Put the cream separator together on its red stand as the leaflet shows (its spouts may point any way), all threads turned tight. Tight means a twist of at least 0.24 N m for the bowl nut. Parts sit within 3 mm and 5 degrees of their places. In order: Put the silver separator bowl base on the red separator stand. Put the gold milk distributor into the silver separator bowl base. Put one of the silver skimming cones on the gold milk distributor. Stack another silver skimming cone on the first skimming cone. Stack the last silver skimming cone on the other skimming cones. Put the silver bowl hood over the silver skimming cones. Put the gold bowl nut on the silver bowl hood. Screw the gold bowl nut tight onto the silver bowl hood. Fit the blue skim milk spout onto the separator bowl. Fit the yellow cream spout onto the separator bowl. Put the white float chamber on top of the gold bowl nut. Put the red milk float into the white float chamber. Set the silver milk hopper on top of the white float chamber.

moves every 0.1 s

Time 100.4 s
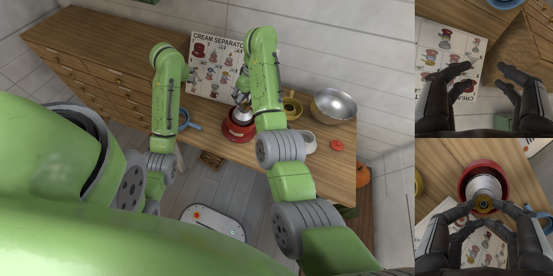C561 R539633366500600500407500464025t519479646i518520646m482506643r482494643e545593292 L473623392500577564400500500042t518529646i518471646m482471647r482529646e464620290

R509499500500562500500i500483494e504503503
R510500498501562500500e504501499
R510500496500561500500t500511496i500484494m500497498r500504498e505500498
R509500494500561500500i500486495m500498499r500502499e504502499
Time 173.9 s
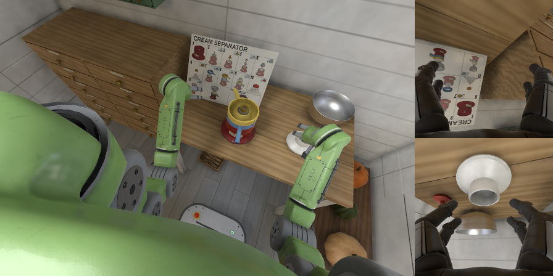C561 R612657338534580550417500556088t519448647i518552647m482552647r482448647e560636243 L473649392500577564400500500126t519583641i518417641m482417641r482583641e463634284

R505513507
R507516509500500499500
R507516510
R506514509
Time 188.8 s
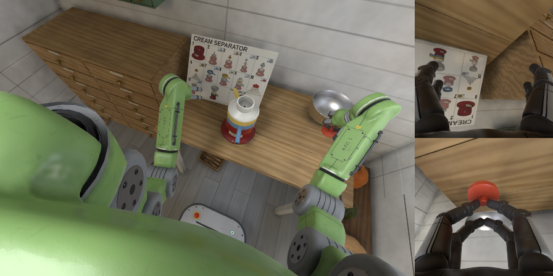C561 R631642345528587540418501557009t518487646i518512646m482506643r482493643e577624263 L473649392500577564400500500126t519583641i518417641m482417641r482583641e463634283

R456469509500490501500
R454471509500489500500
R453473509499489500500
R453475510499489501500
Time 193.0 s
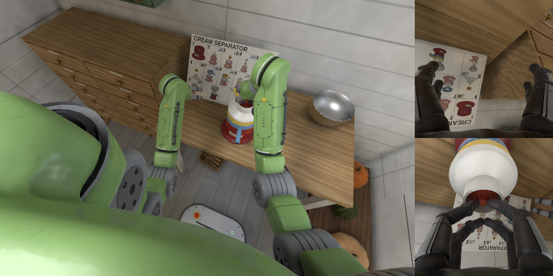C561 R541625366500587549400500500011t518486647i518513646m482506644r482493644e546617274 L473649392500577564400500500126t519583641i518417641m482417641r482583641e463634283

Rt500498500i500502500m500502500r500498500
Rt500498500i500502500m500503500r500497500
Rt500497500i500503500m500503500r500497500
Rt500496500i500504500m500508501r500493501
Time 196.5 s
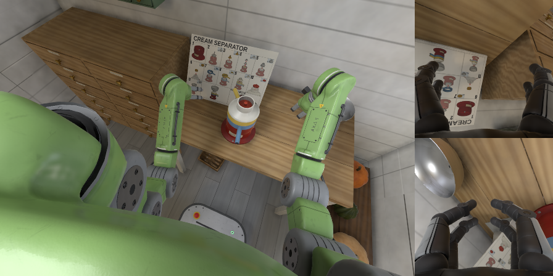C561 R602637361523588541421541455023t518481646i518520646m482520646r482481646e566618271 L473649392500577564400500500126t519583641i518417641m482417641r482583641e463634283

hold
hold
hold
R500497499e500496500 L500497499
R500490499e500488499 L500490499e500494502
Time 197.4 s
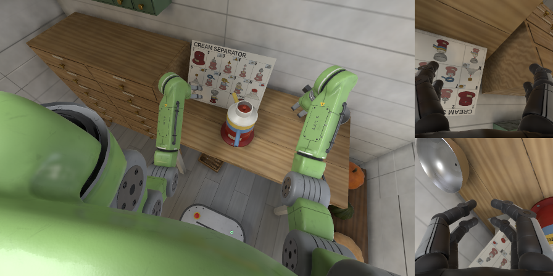C561 R602635362523588541421541455023t518481646i518520646m482520646r482481646e566617271 L473647392500577564400500500126t519583641i518417641m482417641r482583641e463635284

R500483499e500482499 L500483499e500480499
Re500489498 Le500488498
hold
hold
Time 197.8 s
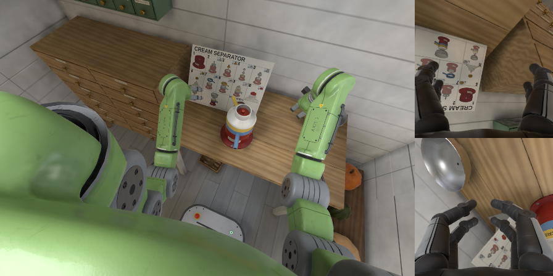C561 R602637362523588541421541455023t518481646i518520646m482520646r482481646e566617271 L473649392500577564400500500126t519583641i518417641m482417641r482583641e463635283

hold
hold
R509505498500498499500
R520513497500497497500 L500499499
R531522496499494494500
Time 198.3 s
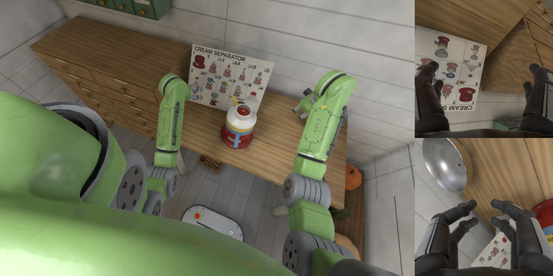C561 R606640361524588541423543453023t518481646i518520646m482520646r482481646e568618270 L473648392500577564400500500126t519583641i518417641m482417641r482583641e463635283

R539526495498492491500
R543530495497491489500
R543531495497490489500
R539529496498491490500
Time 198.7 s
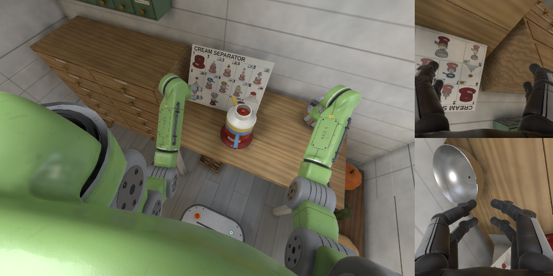C561 R623652360530586541436550442023t518481646i518520646m482520646r482481646e572621268 L473648392500577564400500500126t519583641i518417641m482417641r482583641e463635283

R533526496499493491500
R525522497499495493500
R517517499500496496500
R509510499500498498500
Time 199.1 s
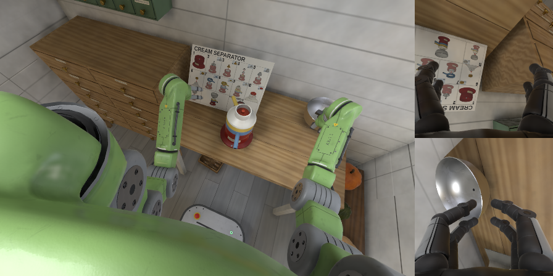C561 R634661359534584542445554436023t518481646i518520646m482520646r482481646e575622267 L473648392500577564400500500126t519583641i518417641m482417641r482583641e463635283

hold
hold
hold
R502505503t500494500i500506500m500506500r500494500
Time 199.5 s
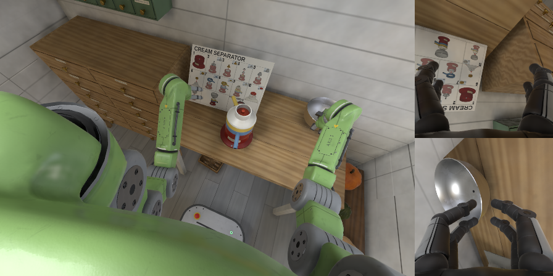C561 R635662359535584542446554436023t518481646i518520646m482520646r482481646e575622267 L473648392500577564400500500126t519583641i518417641m482417641r482583641e463635283

R506512506t500491500i500508500m500509500r500491500
R507516507m500508500
R507516507
R507516507
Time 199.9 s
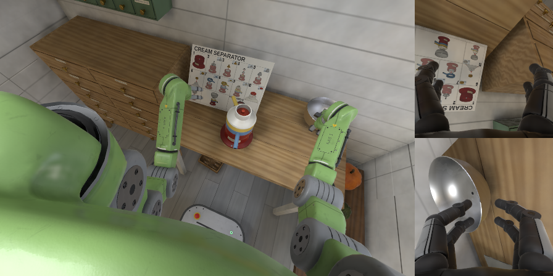C561 R637669362535584542446554436039t518472647i518527646m482528647r482473646e577621269 L473648392500577564400500500126t519583641i518417641m482417641r482583641e463635283

R506514506
R504508503
hold
R499499499
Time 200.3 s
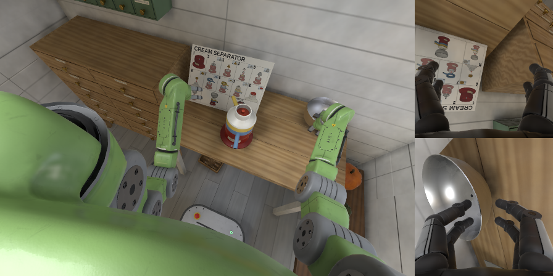C561 R639673364535584542446554436040t518472647i518528646m482528647r482472646e578620271 L473648392500577564400500500126t519583641i518417641m482417641r482583641e463635283

R499499499
Rt500503500i500498500m500497500r500502500
Rt500505500i500495500m500495500r500504500
hold
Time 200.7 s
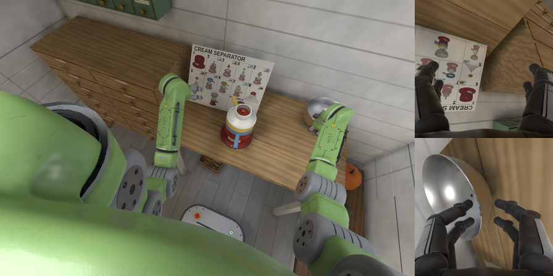C561 R639673364535584542446554436034t518475646i518525646m482525647r482474646e578620271 L473648392500577564400500500126t519583641i518417641m482417641r482583641e463635283

Rt500505500i500495500m500495500r500504500
Rt500505500i500495500m500495500r500504500
Rt500505500m500495500r500504500
Rt500505500i500496500m500495500r500504500
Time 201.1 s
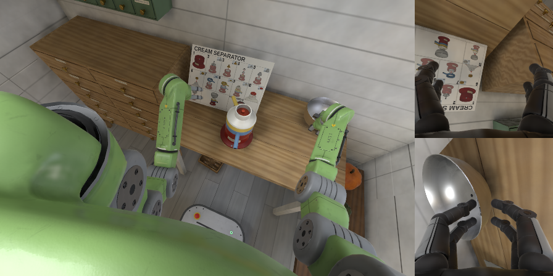C561 R639673364535584542446555436023t518481646i518520646m482520647r482479646e578620271 L473648392500577564400500500126t519583641i518417641m482417641r482583641e463635283

Rt500505500i500496500m500495500r500504500
Rt500505500i500496500m500495500r500504500
Rt500505500i500496500m500495500r500504500
Rt500505500i500495500m500495500r500504500
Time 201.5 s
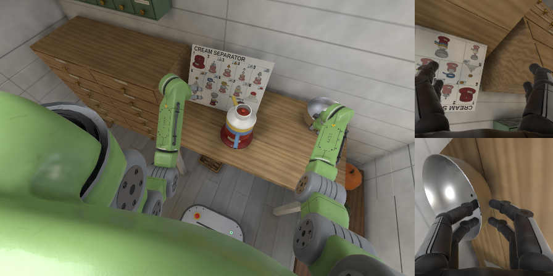C561 R639673364535584542446554436012t518487646i518516646m482514647r482483646e578620271 L473648392500577564400500500126t519583641i518417641m482417641r482583641e463635283

Rt500505500m500495500r500504500
Rt500505500i500495500m500495500r500504500
Rt500499500i500495500m500495500r500504500
Rt500498500i500495500m500495500r500504500
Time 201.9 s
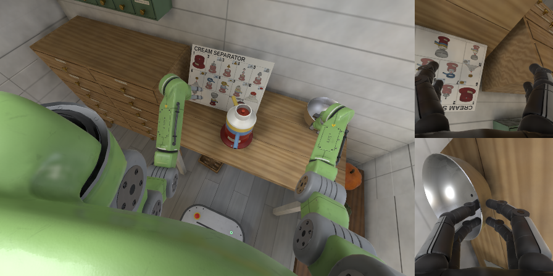C561 R639673364535584542446554436005t518489647i518510647m482509647r482488646e578620271 L473648392500577564400500500126t519583641i518417641m482417641r482583641e463635283

Ri500495500m500500499r500504500
Ri500495500m500501500r500504500
Rt500504498i500496498m500495498r500504498
Rt500509496i500489494m500487495r500511495
Rt500513494i500483490m500481491r500517491
R499497499t500511495i500485492m500485493r500515493
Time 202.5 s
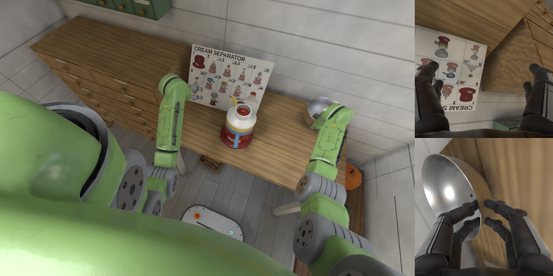C561 R639673364535584542446554436002t518490646i518508646m482507646r482490646e578620271 L473648392500577564400500500126t519583641i518417641m482417641r482583641e463635283

R499486499m500485493
R498473500501499499500t500511495i500484492m500485492r500517492
R491462502501497499500t500513494i500483491m500483491r500519490
R483456503500494499500m500482491
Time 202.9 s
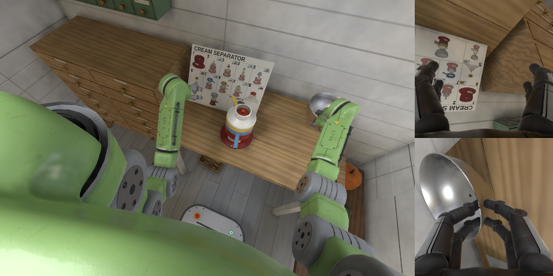C561 R638664365534584542447554435001t518490646i518507646m482506646r482490646e578619271 L473648392500577564400500500126t519583641i518417641m482417641r482583641e463635283

R474453506500492500500i500482491
R468454508500491500500r500518491
R463457508501491500500
R461459508501490499500
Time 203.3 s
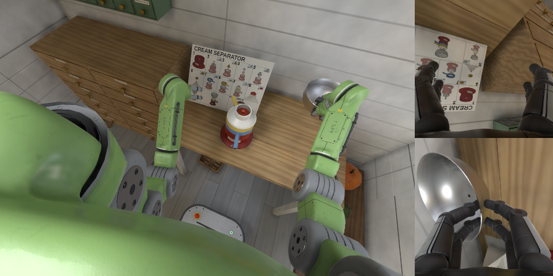C561 R625646368529584546456554429000t518491646i518507646m482506646r482490646e575616272 L473648392500577564400500500126t519583641i518417641m482417641r482583641e463635283

R459461507500489500500
R457463505500489500500
R455465503500489500500
R454467500501488500500
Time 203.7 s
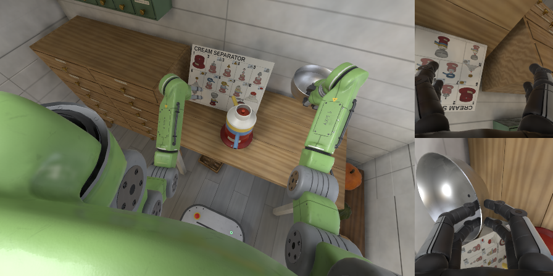C561 R608631370522584550467554423000t518491646i518507646m482506646r482490646e570613274 L473648392500577564400500500126t519583641i518417641m482417641r482583641e463635283

R453469497501488500500
R451471494500488500500
R450475490500488500500
R450478486500488500500
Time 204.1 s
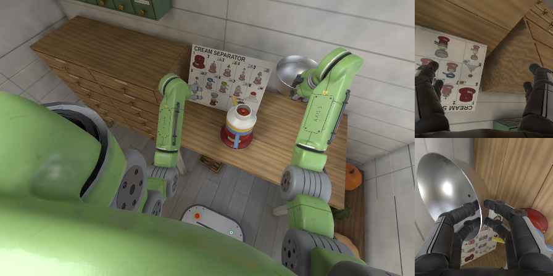C561 R588620368513584553481555419000t518491646i518507646m482506646r482490646e564611274 L473648392500577564400500500126t519583641i518417641m482417641r482583641e463635283

R450483481500488500500
R451486477500488500500
R452490472500489500500i500483492m500482490
R454493469500490501500
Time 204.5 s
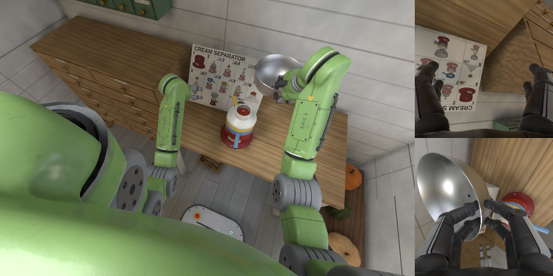C561 R567614360505584554494555416000t518491646i518507646m482506646r482490646e557612268 L473648392500577564400500500126t519583641i518417641m482417641r482583641e463634283

R456498466500490501500
R458501465500491500500
R464503467500492500500
R470505471500494500500
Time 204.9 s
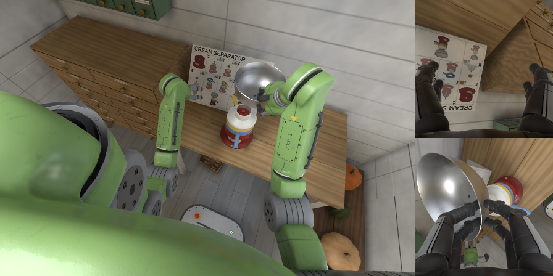C561 R550614346498584555505555416000t518491646i518507646m482506646r482490646e551616258 L473648392500577564400500500126t519583641i518417641m482417641r482583641e463635284

R478506477500496501500
R484506482500497501500
R491504489
hold
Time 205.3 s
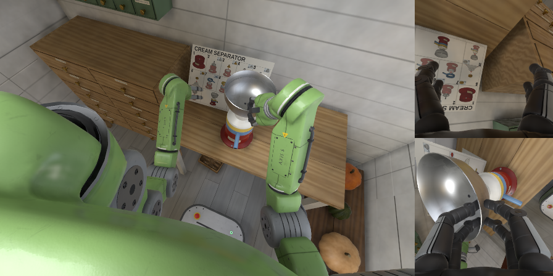C561 R543617339495584554508554416000t518491646i518507646m482506646r482490646e549619251 L473648392500577564400500500126t519583641i518417641m482417641r482583641e463635284

hold
hold
R500502498498499499500
R500504497495499499500
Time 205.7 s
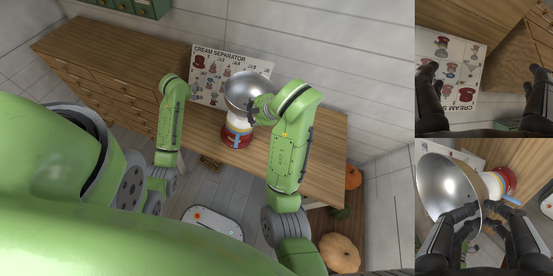C561 R543617339495585553509553416000t518491646i518507646m482506646r482490646e549618251 L473648392500577564400500500126t519583641i518417641m482417641r482583641e463635284

R500505497495500499500
R500505498
R500506498
R500505498i500484492m500481490
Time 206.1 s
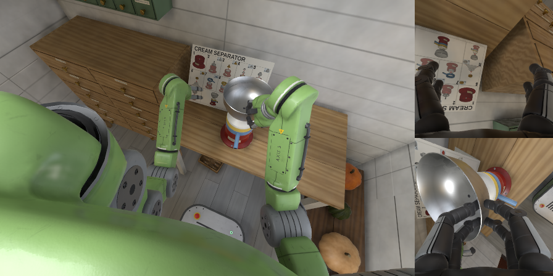C561 R543620339496588548509548413000t518491646i518507646m482506646r482490646e549618252 L473649392500577564400500500126t519583641i518417641m482417641r482583641e463634284

R501504499
R500504500
hold
hold
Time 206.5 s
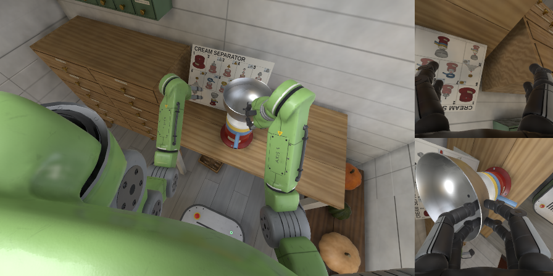C561 R543622339496587548509548413000t518491646i518507646m482506646r482490646e549619251 L473648392500577564400500500126t519583641i518417641m482417641r482583641e463635284

hold
R500499498500500500500t500506497i500492496m500490495r500510496
Rt500501500i500499500m500499500r500501500
Rt500499500i500501500m500501500r500499500
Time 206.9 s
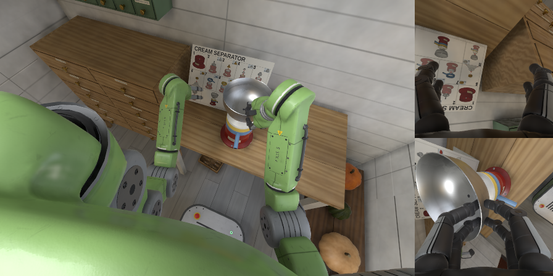C561 R542622339496588548509548413001t518490646i518507646m482506646r482489646e549619251 L473648392500577564400500500126t519583641i518417641m482417641r482583641e463635284

Rt500498500i500502500m500502500r500498500
R501500499t500498500i500503500m500502500r500498500
Rt500498500i500503500m500503500r500498500
Rt500491500i500511500m500511500r500492500
Rt500490500i500513500m500514500r500490500
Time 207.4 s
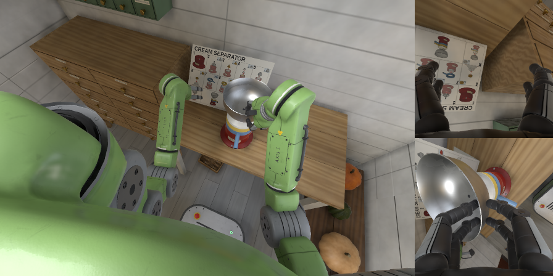C561 R543622339496588548509548413014t518483646i518514646m482513646r482484646e549619251 L473648392500577564400500500126t519583641i518417641m482417641r482583641e463635284

hold
Ri500507501m500508501
hold
hold
R500494498
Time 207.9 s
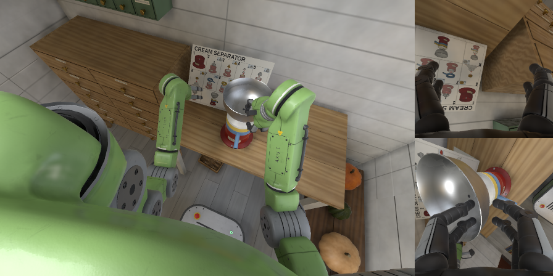C561 R543622339496588548509548413029t518478646i518523647m482523647r482477647e549619251 L473648392500577564400500500126t519583641i518417641m482417641r482583641e463635284

R500484498
R502478499500502501500
R506479499500505502500
R514484499500510504500
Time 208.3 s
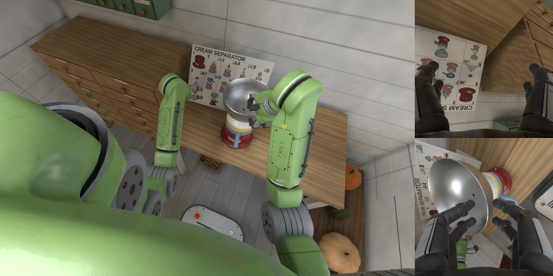C561 R544615339496587548506548413029t518478646i518523647m482523647r482477647e549614254 L473648392500577564400500500126t519583641i518417641m482417641r482583641e463635284

R524489500501518506500
R532492501502525509500
R536494500503530511500
R537496500503533512500e509502501
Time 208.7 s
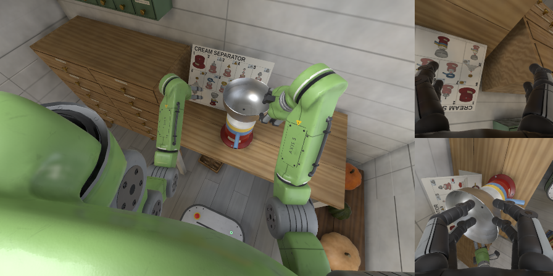C561 R556612340502586551471549418029t518478646i518523647m482523647r482477647e552614256 L473648392500577564400500500126t519583641i518417641m482417641r482583641e463635284

R535497500504534512500e508502500
R533498500505534512500
R532499500506534513500
R533499501507533513500
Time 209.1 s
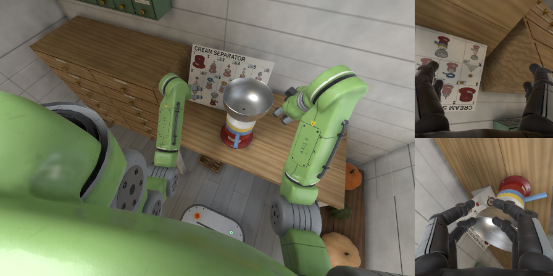C561 R570611340511584553428544446029t518478646i518523647m482523647r482477647e556616257 L473648392500577564400500500126t519583641i518417641m482417641r482583641e463634284

R532499501507533513500
R532499500508533513500
R532499500509533514500
R534500500510532514500
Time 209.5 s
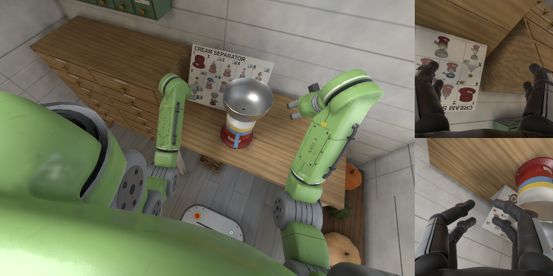C561 R584611341521581555405530491029t518478646i518523647m482523647r482477647e559619259 L473648392500577564400500500126t519583641i518417641m482417641r482583641e463634284

R535500500510532514500
R535500500510530513500
R535500500510528512500
R532500500509523510500
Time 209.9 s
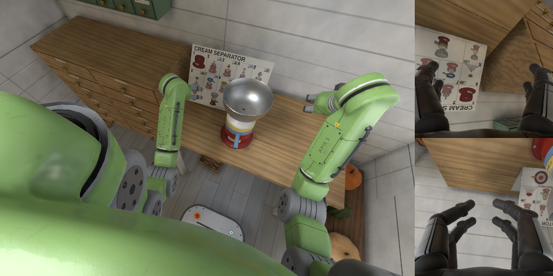C561 R599611342529578555407510536029t518478646i518523647m482523647r482477647e564622261 L473648392500577564400500500126t519583641i518417641m482417641r482583641e463634284

R527500500507517507500
R518499499505511504500
R508499499
hold
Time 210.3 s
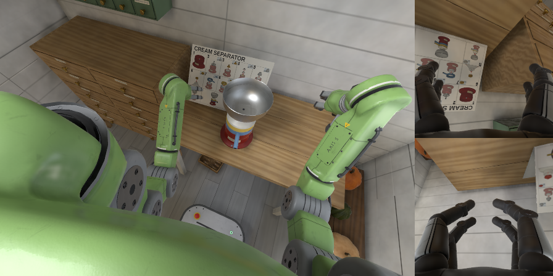C561 R607611342533576555415500552029t518478646i518523647m482523647r482477647e567623262 L473648392500577564400500500126t519583641i518417641m482417641r482583641e463634284

hold
R499499499500500500500
hold
hold
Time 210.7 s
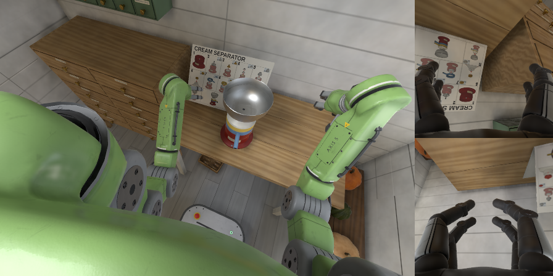C561 R607611342534576555415500552029t518478646i518523647m482523647r482477647e567623262 L473648392500577564400500500126t519583641i518417641m482417641r482583641e463634284

hold
hold
hold
hold
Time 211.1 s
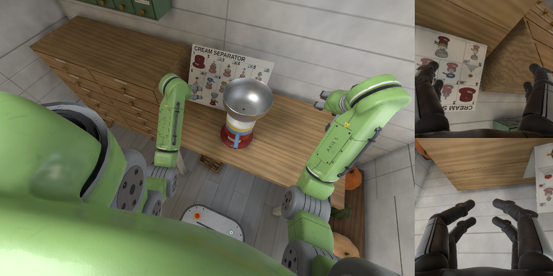C561 R607611342533576555415500552029t518478646i518523647m482523647r482477647e567623262 L473648392500577564400500500126t519583641i518417641m482417641r482583641e463634284

hold
hold
hold
hold
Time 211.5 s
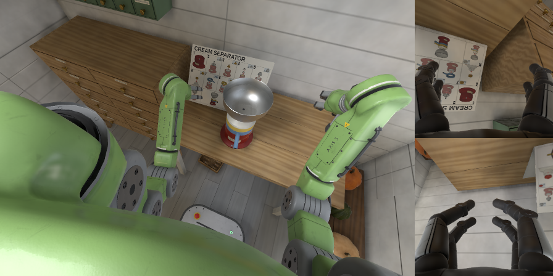C561 R607611342533576555415500552029t518478646i518523647m482523647r482477647e567623262 L473648392500577564400500500126t519583641i518417641m482417641r482583641e463634284

done
